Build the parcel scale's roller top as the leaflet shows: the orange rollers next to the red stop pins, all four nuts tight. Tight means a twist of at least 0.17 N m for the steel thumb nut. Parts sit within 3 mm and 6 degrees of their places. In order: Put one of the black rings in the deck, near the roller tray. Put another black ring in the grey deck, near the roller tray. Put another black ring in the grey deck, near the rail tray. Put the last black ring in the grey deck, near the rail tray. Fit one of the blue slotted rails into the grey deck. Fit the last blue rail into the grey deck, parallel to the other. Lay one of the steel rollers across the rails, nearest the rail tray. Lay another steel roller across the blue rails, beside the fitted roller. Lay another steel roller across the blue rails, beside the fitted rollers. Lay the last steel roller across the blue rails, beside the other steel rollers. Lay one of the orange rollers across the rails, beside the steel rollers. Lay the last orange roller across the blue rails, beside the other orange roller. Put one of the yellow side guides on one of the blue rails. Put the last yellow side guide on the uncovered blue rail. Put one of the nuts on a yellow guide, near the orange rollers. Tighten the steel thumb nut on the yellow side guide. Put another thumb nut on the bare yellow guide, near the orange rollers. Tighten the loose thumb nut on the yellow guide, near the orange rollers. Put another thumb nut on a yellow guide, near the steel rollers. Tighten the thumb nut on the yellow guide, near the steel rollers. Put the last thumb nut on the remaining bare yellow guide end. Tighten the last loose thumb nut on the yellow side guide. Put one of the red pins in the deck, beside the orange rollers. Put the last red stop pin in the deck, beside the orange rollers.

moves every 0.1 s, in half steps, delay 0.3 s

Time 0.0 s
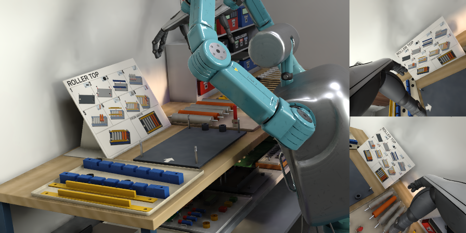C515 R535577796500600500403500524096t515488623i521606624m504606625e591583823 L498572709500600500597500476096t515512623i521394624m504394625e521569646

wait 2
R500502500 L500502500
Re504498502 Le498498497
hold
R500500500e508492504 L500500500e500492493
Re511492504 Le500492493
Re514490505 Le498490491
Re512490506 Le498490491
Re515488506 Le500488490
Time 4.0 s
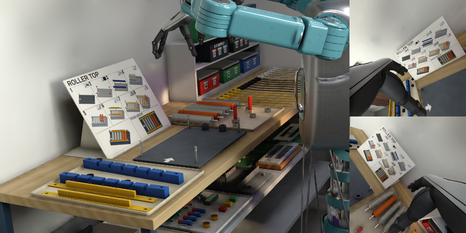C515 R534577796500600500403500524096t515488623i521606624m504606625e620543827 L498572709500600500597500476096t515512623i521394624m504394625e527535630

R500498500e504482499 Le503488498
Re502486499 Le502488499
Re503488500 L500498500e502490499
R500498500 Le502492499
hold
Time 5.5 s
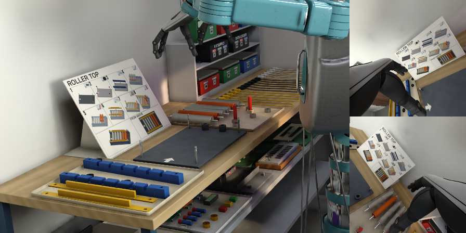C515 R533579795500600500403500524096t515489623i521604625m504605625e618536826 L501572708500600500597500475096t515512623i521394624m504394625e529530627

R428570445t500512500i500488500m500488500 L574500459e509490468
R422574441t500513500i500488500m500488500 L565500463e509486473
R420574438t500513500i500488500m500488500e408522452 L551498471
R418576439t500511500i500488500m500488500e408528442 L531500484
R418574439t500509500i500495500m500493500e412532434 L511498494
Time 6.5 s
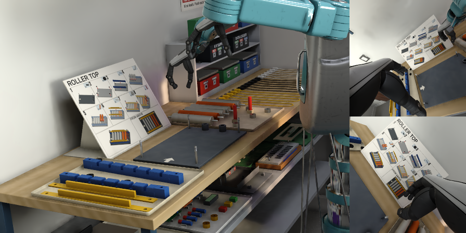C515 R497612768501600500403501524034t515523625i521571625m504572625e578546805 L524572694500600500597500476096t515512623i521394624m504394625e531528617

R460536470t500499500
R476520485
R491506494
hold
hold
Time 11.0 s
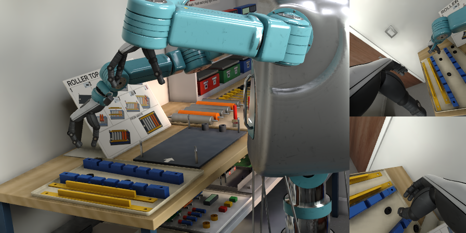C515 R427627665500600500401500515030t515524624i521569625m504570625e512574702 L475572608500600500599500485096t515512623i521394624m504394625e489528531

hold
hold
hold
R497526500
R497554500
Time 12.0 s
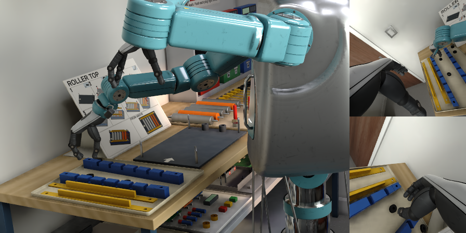C515 R426638665500600500401500515030t515524624i521569625m504570625e516586694 L475572608500600500599500485096t515512623i521394624m504394625e489528531

R500534500
R500518500
hold
Ri500501500
hold
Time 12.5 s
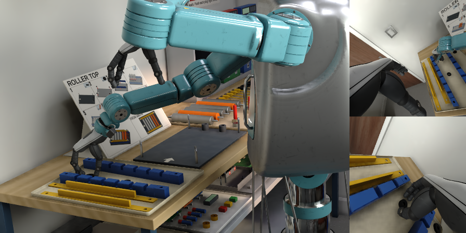C515 R426651665500600500401500515030t515524624i521569625m504570625e517590689 L475572608500600500599500485096t515512623i521394624m504394625e489528531

hold
Rt500504500i500496500m500495500
R500504500500500500500
Ri500495500m500495500
Rt500505500i500495500m500495500
Rt500505500i500496500m500495500
Rt500506500i500495500m500495500
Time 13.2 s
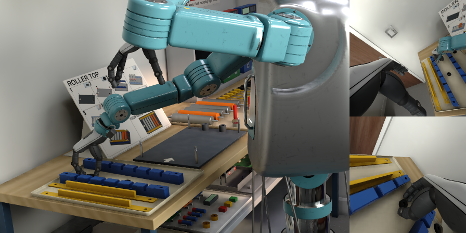C515 R426651665500600500401500515026t515524624i521565625m504565625e517590689 L475572608500600500599500485096t515512623i521394624m504394625e489528531

Rt500507500i500495500m500495500
Rt501503499i500499500m500495500
R501506502t501506499i500498500m500499500
Rt501508498i500498499m500500499
R501496502
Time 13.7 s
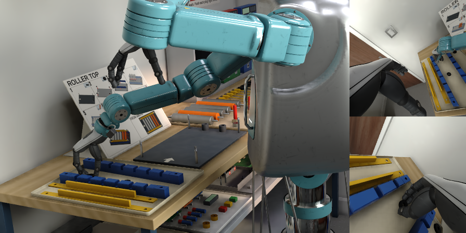C515 R426651665500600500401500515019t514525626i521560626m504559626e516590689 L475572608500600500599500485096t515512623i521394624m504394625e489528531

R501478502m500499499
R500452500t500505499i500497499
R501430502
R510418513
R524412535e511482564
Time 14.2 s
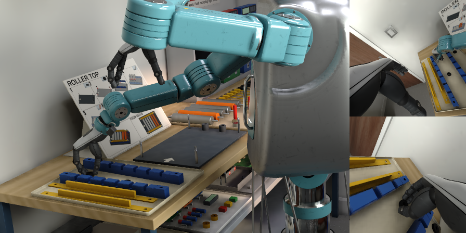C515 R426648665500600500401500515018t515527625i521560626m504559626e517590690 L475572608500600500599500485096t515512623i521394624m504394625e489528531

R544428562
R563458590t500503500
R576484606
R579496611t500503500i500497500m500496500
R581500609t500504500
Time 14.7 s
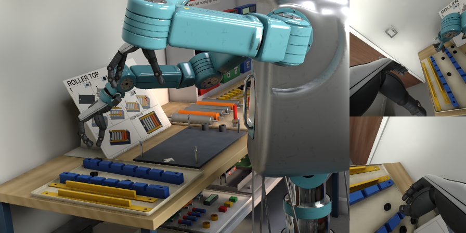C515 R433629674499600500401499515011t515531624i521557625m504558625e520587704 L475572608500600500599500485096t515512623i521394624m504394625e489528531

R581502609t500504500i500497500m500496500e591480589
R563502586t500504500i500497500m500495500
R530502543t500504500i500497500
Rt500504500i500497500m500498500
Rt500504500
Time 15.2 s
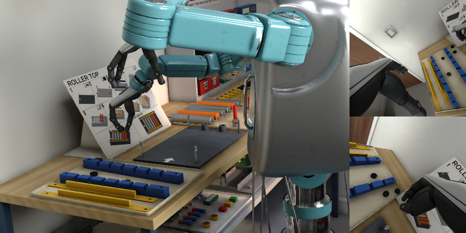C515 R453627702499600500401499515003t515536624i521554625m504553625e541586729 L475572608500600500599500485096t515512623i521394624m504394625e489528531

R494500492500500500500t500496500i500507500m500508500
R483500475t500490500i500510500m500514500
R469500456t500485500i500515500
R455500441i500512500m500512500
R447500427
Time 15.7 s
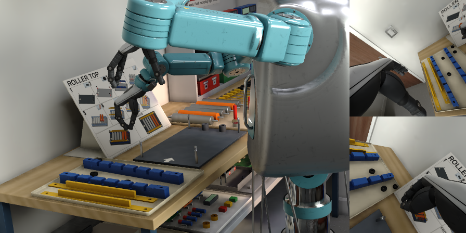C515 R454627704499600500401499515002t515538624i521555625m504555625e545585732 L475572608500600500599500485096t515512623i521394624m504394625e489528531

R439500416
R435500411
R437504410
R443514418
R453528435500500500500
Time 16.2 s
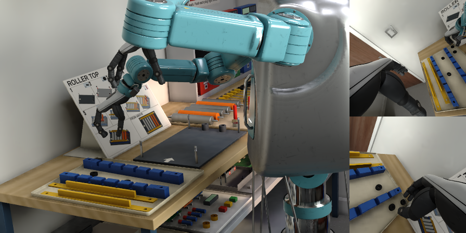C515 R439628684500600500401500515030t515525624i521569625m504570625e528588715 L475572608500600500599500485096t515512623i521394624m504394625e489528531

R466538455
R482544476
R494538492
R500522500
hold
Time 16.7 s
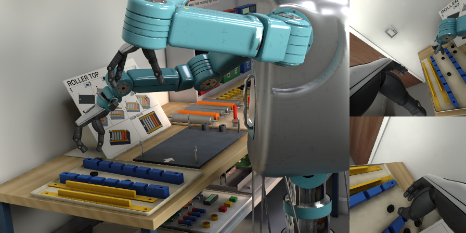C515 R429634669501600500401501515030t515524624i521569625m504570625e518587700 L475572608500600500599500485096t515512623i521394624m504394625e489528531

hold
hold
R501524502
R501546504
R501556502e503508490
R501550502
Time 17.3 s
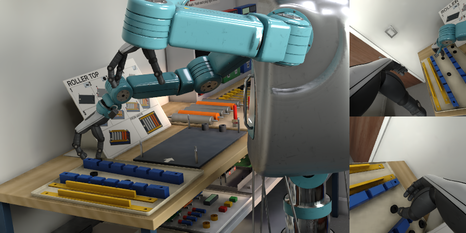C515 R428638668500600500401500515030t515524624i521569625m504570625e518589697 L475572608500600500599500485096t515512623i521394624m504394625e489528531

R500540500
R500530500
R500516500
hold
hold
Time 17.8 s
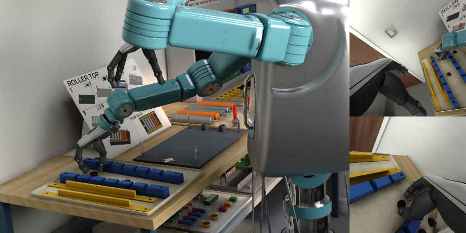C515 R429650669500600500401500515030t515524624i521569625m504570625e519591694 L475572608500600500599500485096t515512623i521394624m504394625e489528531

Rt500503500i500499500m500498500
Rt500505500i500496500m500496500
Rm500496500
Rt500506500i500496500m500496500
Ri500496500m500496500
Rt500507499i500496500m500496500
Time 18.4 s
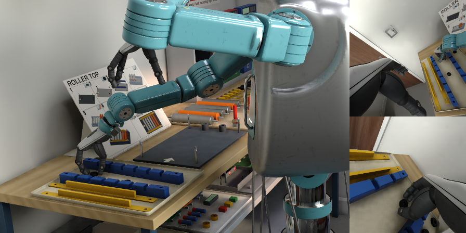C515 R429651669500600500401500515026t515525625i521566625m504566625e519591694 L475572608500600500599500485096t515512623i521394624m504394625e489528531

Rt500508499i500496500m500495500
Ri500496500m500495500
Rt500503499i499500500m500498500
Rt501506499i499500500m500500499
R500504503
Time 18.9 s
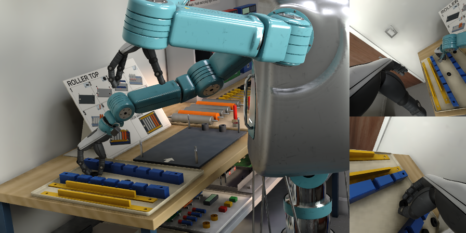C515 R429651668500600500401500515019t515526625i521561625m504560625e519591694 L475572608500600500599500485096t515512623i521394624m504394625e489528531

R500488503t501508499i500498500
R500468503m500499500
R498442501t500505499
R504426505i500497499
R516416521t499504499
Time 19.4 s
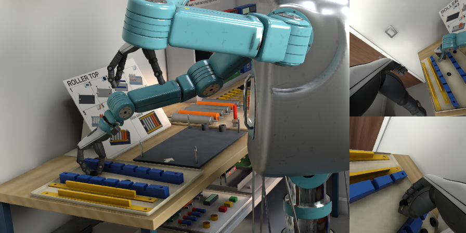C515 R428648669500600500401500515018t515529625i521562626m504562625e519591695 L475572608500600500599500485096t515512623i521394624m504394625e489528531

R532416541
R551440570
R567468592e560496595
R576490606e575494599
R577498607e583490593
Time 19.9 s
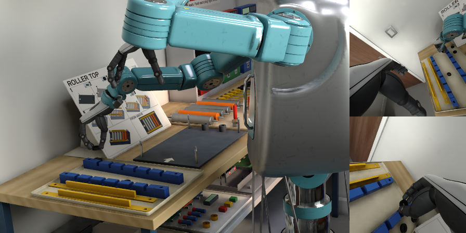C515 R433630675499600500401499515018t514528625i521562626m504562626e521588704 L475572608500600500599500485096t515512623i521394624m504394625e489528531

R578502606e588484586
R578502606
R578502606
R577500607
R577500607
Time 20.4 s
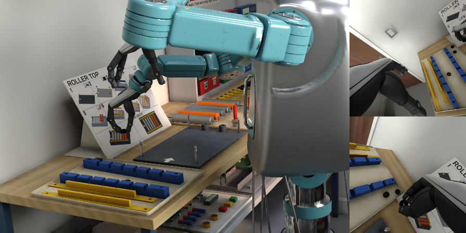C515 R453627702499600500401499515018t514528625i521562626m504562626e540586728 L475572608500600500599500485096t515512623i521394624m504394625e489528531

R578500606
R577500605
R577500605
R576500606
R576500606
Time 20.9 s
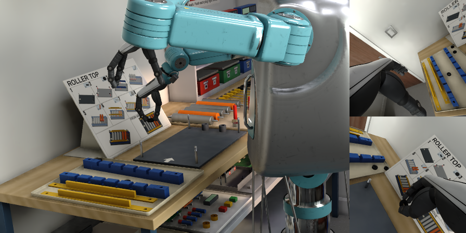C515 R475627733500600500401500515018t514528625i521562626m504562626e569569747 L475572608500600500599500485096t515512623i521394624m504394625e489528531

R572500598
R566500590
R558502579
R548504566
R536506551
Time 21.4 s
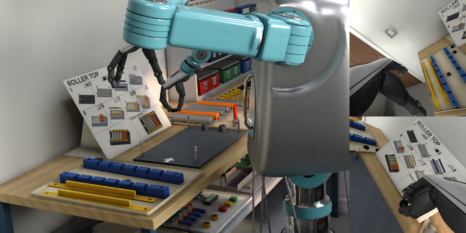C515 R493627756500600500401500515018t514528625i521562626m504562626e581550751 L475572608500600500599500485096t515512623i521394624m504394625e489528531

R525508536
R513506520
R505502506
hold
hold
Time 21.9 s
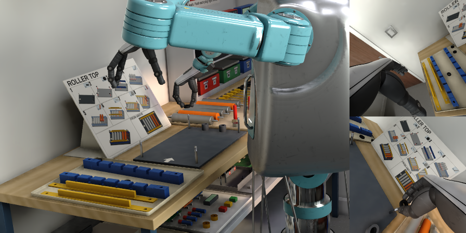C515 R503629771500600500401500515018t514528625i521562626m504562626e584541751 L475572608500600500599500485096t515512623i521394624m504394625e489528531

hold
R500512500
R502524499
R502530499
R500526497
R500518500
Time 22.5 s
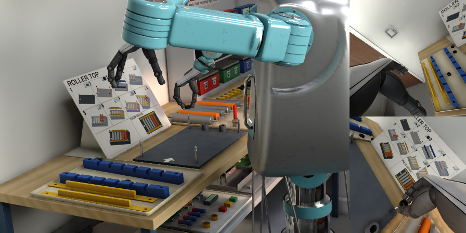C515 R503631771500600500401500515018t514528625i521562626m504562626e583543751 L475572608500600500599500485096t515512623i521394624m504394625e489528531

R500512500
R500512500
R500512500
hold
R500502500
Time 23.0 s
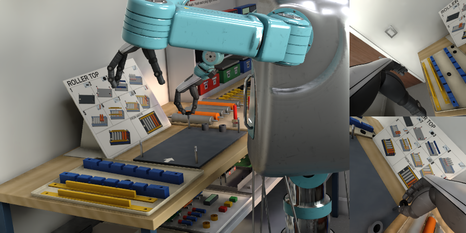C515 R503636771500600500401500515018t514528625i521562626m504562626e583546751 L475572608500600500599500485096t515512623i521394624m504394625e489528531

hold
hold
R500516500
R500532500
R500542500
R500544500
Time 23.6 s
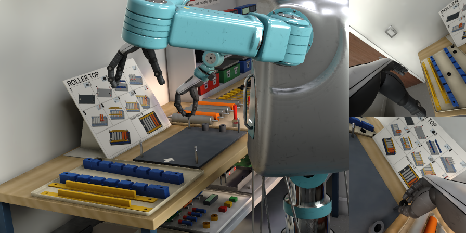C515 R503637771500600500401500515018t514528625i521562626m504562626e583547751 L475572608500600500599500485096t515512623i521394624m504394625e489528531

R500542500
R500534500
R500520500
hold
hold
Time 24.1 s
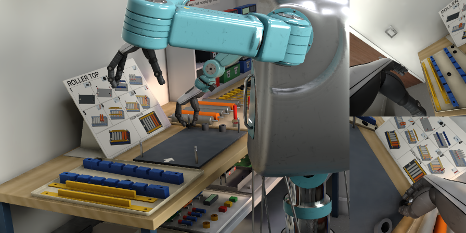C515 R503648771500600500401500515018t514528625i521561626m504562626e581556751 L475572608500600500599500485096t515512623i521394624m504394625e489528531

hold
hold
Re506508498
Re510514497
Re512520496
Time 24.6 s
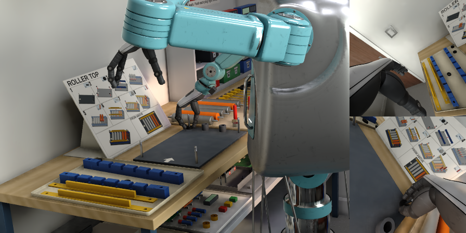C515 R503649771500600500401500515018t514528625i521561626m504562626e581558750 L475572608500600500599500485096t515512623i521394624m504394625e489528531

Re515522493
Re518530491
Re523536487
Re525544483
Re521554479
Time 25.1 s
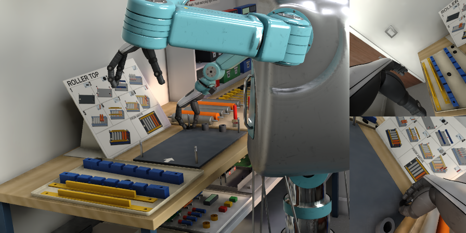C515 R503649771500600500401500515018t514528625i521561626m504562626e584563749 L475572608500600500599500485096t515512623i521394624m504394625e489528531

Re522560473
Re516568468
Re511570464
Re503570460
Re494568456
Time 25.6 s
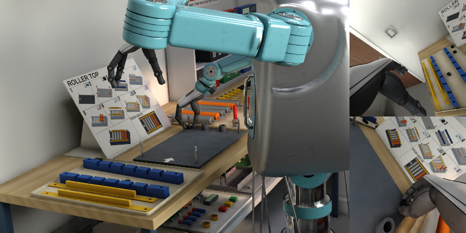C515 R503649771500600500401500515018t514528625i521561626m504562626e590578743 L475572608500600500599500485096t515512623i521394624m504394625e489528531

Re486566453
Re478564451
Re474554457
Rt502505499m500497499
hold
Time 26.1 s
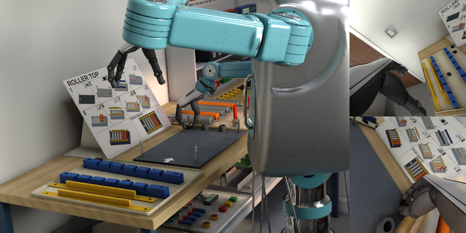C515 R503649771500600500401500515018t514528625i521561626m504562626e589592734 L475572608500600500599500485096t515512623i521394624m504394625e489528531

hold
R500500500t500502500i500499500m500499500
Rt499500500i500499500m500501500
Rt499499500i500501500
Rt499499500i500502500m500502500
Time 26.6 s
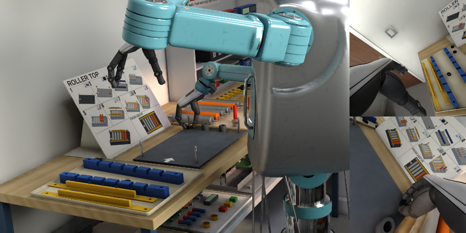C515 R503649771500600500401500515019t515527625i521562626m504562626e585599729 L475572608500600500599500485096t515512623i521394624m504394625e489528531

Rt500498500i500503500m500503500
Rt500497500i500503500m500503500
Rt500494499i500506500m500506500
hold
Rt501499500
Rt501502500
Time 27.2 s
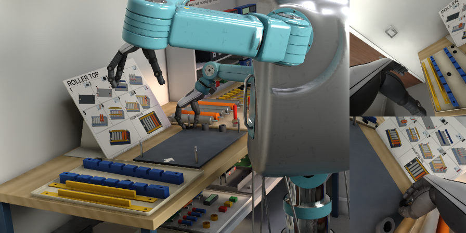C515 R503649771500600500401500515025t515525625i521565626m504565626e585599729 L475572608500600500599500485096t515512623i521394624m504394625e489528531

R500490500
R500474500
R500454500t500501500
R501436502
R496426491
R489422468
